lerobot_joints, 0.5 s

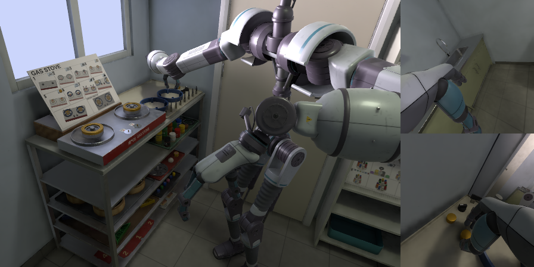R joints 56 44 99 45 -88 -101 124, 115 -973 37, -11 -8 -99, -80 60 4, 40, tips 22 28 153, 30 88 155, 6 89 155. L joints 69 92 -64 131 61 -58 47, 520 422 292, 0 0 -100, -100 0 0, 119, tips 22 14 152, 30 -130 154, 6 -130 154. Torso joints 552. Base. Camera 776 829 755, -40 -77 -50, -90 42 7
{"right_j1.pos": 55.9, "right_j2.pos": 43.8, "right_j3.pos": 98.8, "right_j4.pos": 44.9, "right_j5.pos": -87.9, "right_j6.pos": -100.6, "right_j7.pos": 124.2, "right_grip.pos": 34, "right_thumb_x.pos": 21.5, "right_thumb_y.pos": 27.8, "right_thumb_z.pos": 153.4, "right_index_x.pos": 29.5, "right_index_y.pos": 88.0, "right_index_z.pos": 154.9, "right_middle_x.pos": 5.8, "right_middle_y.pos": 88.6, "right_middle_z.pos": 154.9, "left_j1.pos": 69.2, "left_j2.pos": 92.2, "left_j3.pos": -63.6, "left_j4.pos": 130.5, "left_j5.pos": 61.2, "left_j6.pos": -57.9, "left_j7.pos": 47.5, "left_grip.pos": 100, "left_thumb_x.pos": 21.6, "left_thumb_y.pos": 13.6, "left_thumb_z.pos": 151.9, "left_index_x.pos": 29.9, "left_index_y.pos": -129.6, "left_index_z.pos": 153.6, "left_middle_x.pos": 5.8, "left_middle_y.pos": -130.1, "left_middle_z.pos": 154.5, "t1.pos": 552.2, "forward.pos": 0.0, "left.pos": 0.0, "turn_left.pos": 0.0}

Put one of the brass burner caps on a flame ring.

{"right_j1.pos": 54.6, "right_j2.pos": 44.4, "right_j3.pos": 99.8, "right_j4.pos": 42.2, "right_j5.pos": -87.0, "right_j6.pos": -99.8, "right_j7.pos": 126.1, "right_grip.pos": 11, "right_thumb_x.pos": 21.6, "right_thumb_y.pos": 35.6, "right_thumb_z.pos": 153.4, "right_index_x.pos": 29.5, "right_index_y.pos": 78.0, "right_index_z.pos": 155.0, "right_middle_x.pos": 5.8, "right_middle_y.pos": 79.3, "right_middle_z.pos": 154.8, "left_j1.pos": 69.2, "left_j2.pos": 92.0, "left_j3.pos": -63.6, "left_j4.pos": 130.6, "left_j5.pos": 61.1, "left_j6.pos": -58.2, "left_j7.pos": 47.6, "left_grip.pos": 100, "left_thumb_x.pos": 21.6, "left_thumb_y.pos": 13.6, "left_thumb_z.pos": 151.9, "left_index_x.pos": 29.9, "left_index_y.pos": -129.6, "left_index_z.pos": 153.6, "left_middle_x.pos": 5.8, "left_middle_y.pos": -130.1, "left_middle_z.pos": 154.5, "t1.pos": 552.2, "forward.pos": 0.0, "left.pos": 0.0, "turn_left.pos": 0.0}
